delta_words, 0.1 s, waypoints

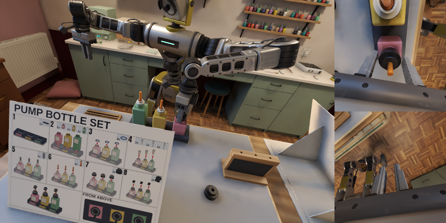R -381 309 798, 0 100 0, -88 0 47, 18. L 107 400 490, 0 100 0, 39 0 92, 52. Base. Camera 533, 7 62 78, 99 -11 0

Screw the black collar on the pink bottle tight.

R near 1 tipaway 0 L left 1 near 1 tipaway 0 close 15 B500500500
